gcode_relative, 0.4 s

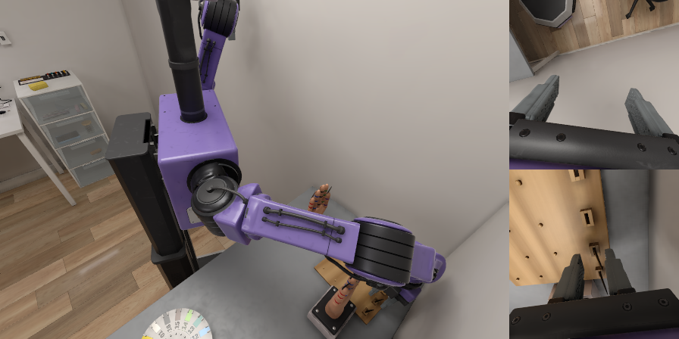R 499 -406 47, -19 2 -98, 32 -94 -8, 31. L 250 500 598, 0 0 -100, 0 100 0, 94. Base. Camera 45 -566 816, 22 72 -66, 96 -28 1

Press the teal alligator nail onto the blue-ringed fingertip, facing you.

T1 G91 G1 X-0.3 Y-0.2 Z-0.3 A0.0 B0.0 C0.0 S0.5
